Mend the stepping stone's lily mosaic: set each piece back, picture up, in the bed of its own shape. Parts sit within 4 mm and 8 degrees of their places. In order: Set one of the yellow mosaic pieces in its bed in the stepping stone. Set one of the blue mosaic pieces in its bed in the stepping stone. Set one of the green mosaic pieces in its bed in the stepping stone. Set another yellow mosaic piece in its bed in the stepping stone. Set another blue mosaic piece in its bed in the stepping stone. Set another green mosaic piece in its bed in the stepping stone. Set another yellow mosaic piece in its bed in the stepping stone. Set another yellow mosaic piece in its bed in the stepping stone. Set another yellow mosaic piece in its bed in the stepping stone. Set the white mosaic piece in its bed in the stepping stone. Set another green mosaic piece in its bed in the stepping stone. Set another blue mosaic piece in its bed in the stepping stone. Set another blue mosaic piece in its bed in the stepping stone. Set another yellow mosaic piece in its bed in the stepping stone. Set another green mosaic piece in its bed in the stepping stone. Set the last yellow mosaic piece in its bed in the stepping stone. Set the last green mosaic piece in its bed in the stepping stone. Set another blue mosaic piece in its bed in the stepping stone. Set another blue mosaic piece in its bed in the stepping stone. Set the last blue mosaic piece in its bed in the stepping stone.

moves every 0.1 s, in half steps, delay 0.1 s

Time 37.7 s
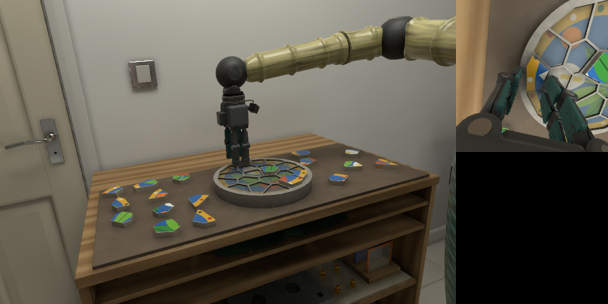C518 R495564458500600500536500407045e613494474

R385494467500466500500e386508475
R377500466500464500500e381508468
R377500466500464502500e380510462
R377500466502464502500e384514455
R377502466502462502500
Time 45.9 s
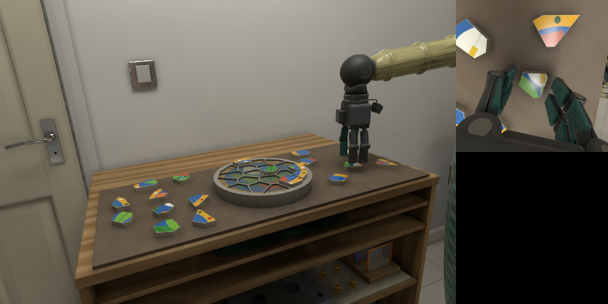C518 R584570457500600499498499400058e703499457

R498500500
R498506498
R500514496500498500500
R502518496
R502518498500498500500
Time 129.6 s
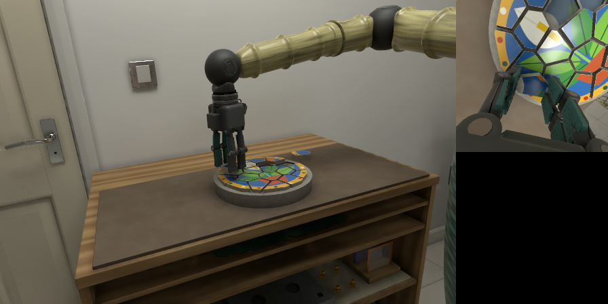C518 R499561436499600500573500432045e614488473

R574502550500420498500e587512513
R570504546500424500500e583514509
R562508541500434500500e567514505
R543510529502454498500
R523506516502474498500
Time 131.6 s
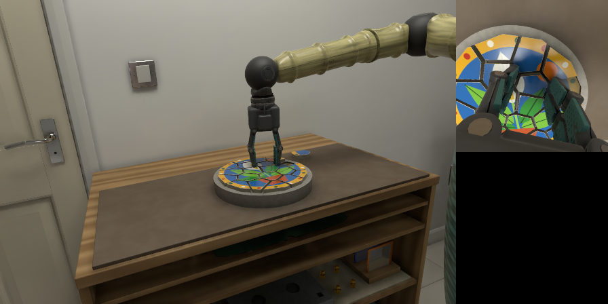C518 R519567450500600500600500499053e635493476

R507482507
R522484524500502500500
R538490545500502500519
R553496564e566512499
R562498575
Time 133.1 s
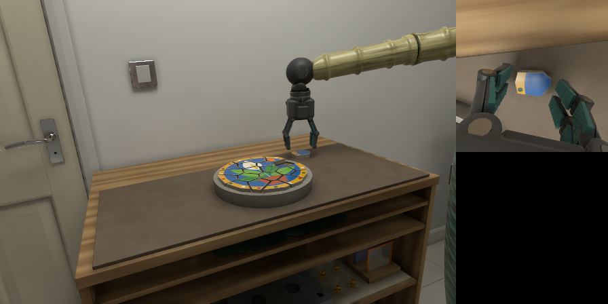C518 R554571491500600500600500496072e671499471

hold
hold
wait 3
R498498498
hold
hold
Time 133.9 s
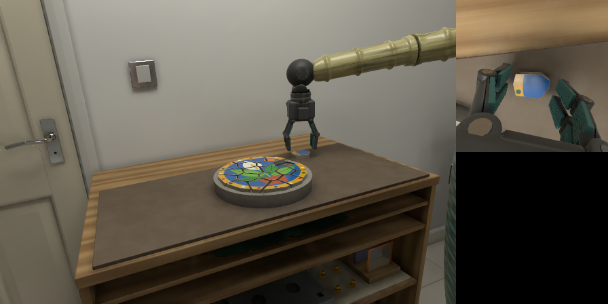C518 R554571491500600500600500496072e671499471

hold
R500508500
R500516498
R500518498
R500514500
R500508500
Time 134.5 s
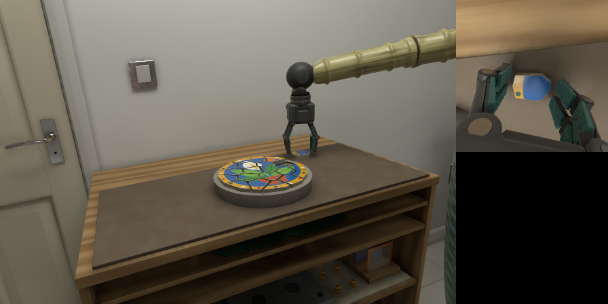C518 R554574491500600500600500496072e671500471

R500504498500500500483
hold
hold
hold
R498496500
R498490498500504500500
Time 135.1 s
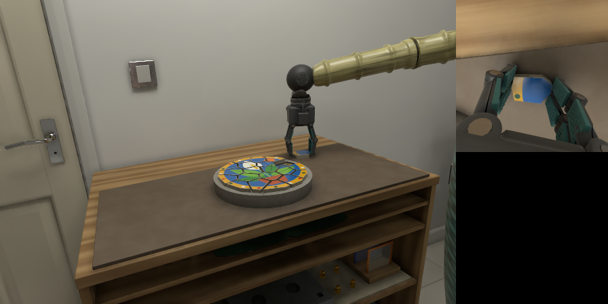C518 R554575491500600500600500496060e671500471

R498480494500510500490
R493470485500526500500
R488462473500546500500
R483460461500562498500e492484501
R480460457500574498500e484488503
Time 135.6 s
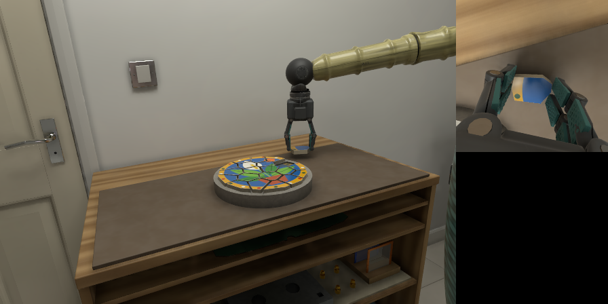C518 R552568487500600500596500471060e670496471

R478466454500582500500
R476474454500582500500
R478488454498582500500
R478494454498584500500
R480498453500584500500e482496503
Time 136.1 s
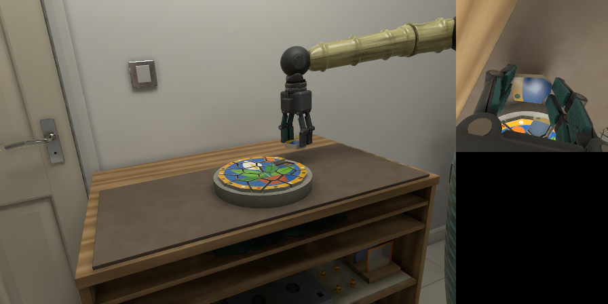C518 R546562475500600500549500413060e665492472

R478498454500582500500
R478500456500582500500
R478498454500584500500
R478498452500584500500e476492504
R480498453500584500500e476496504
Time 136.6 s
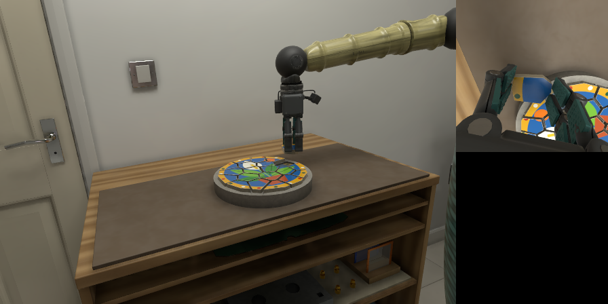C518 R540562463500600500473500404060e658490473

R480500455500582500500
R478500456500582500500
R480504457500576500500
R483508461500566500500
R488508475500546500500e480500502
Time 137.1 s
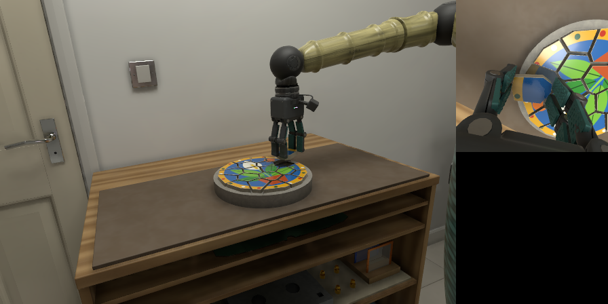C518 R535562452500600500418500442060e652487474

R493506487500528500500e492508503
R498504494e500506502
R500500496500504500500
hold
hold
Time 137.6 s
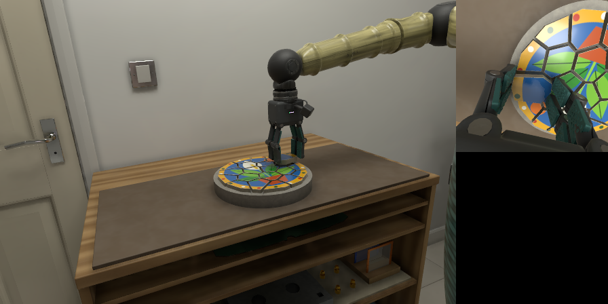C518 R534564448500600500407500464060e649487474

R500506500
R500512502
R498514500
R498512500
hold
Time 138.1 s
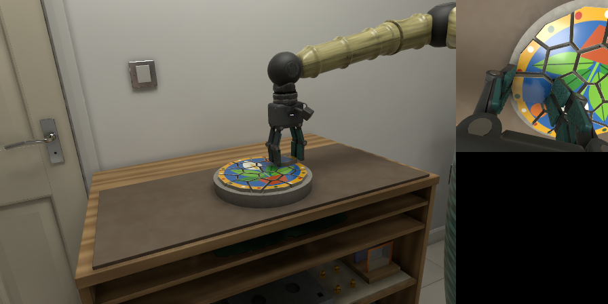C518 R533566448500600500407500464060e649488474

R500504500500502500510
R500502498500502500507
R500500498
hold
hold
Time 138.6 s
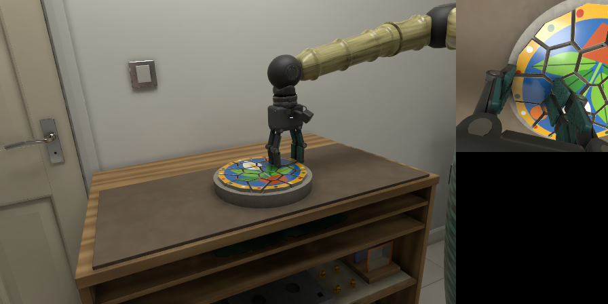C518 R533567448500600500406500465064e649489474

hold
hold
R500492500
R498482500
R494462499
R486446497500500500540
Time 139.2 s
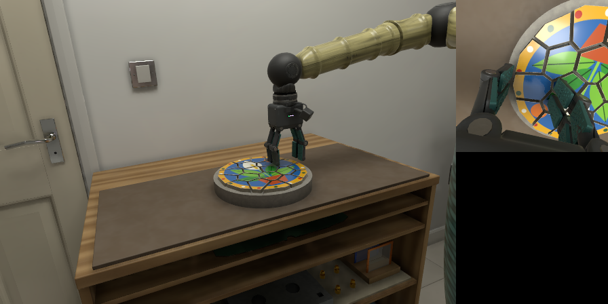C518 R533564448500600500406500465067e649486474

R463432493500500500540
R441424491500500500540e446466496
R421424489500500500530e425466496
R411424487e417462493
R413428487e417462489
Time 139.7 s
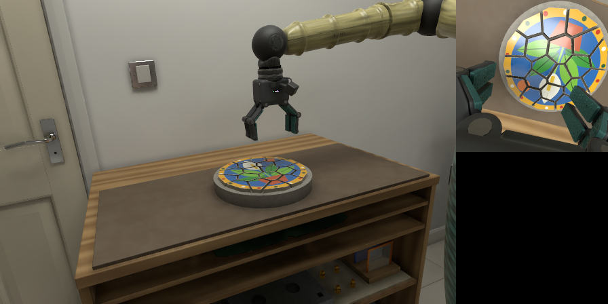C518 R519545446500600500406500465112e633477472

R425440488e429470488
R449458492
R472476496
R488490499
hold
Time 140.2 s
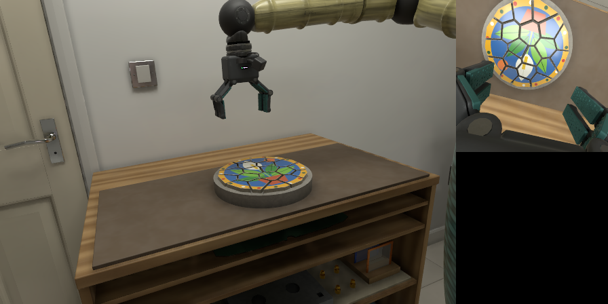C518 R505533444500600500406500465112e622472470

R500500500
hold
hold
hold
hold
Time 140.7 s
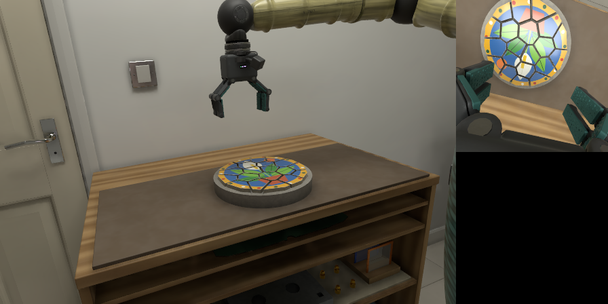C518 R504533444500600500406500465112e621471470

R500500500
hold
hold
hold
hold
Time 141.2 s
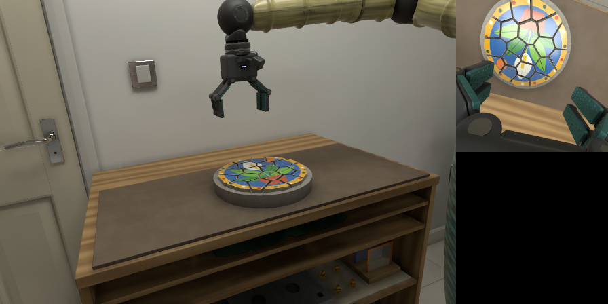C518 R504533444500600500406500465112e621471470

done
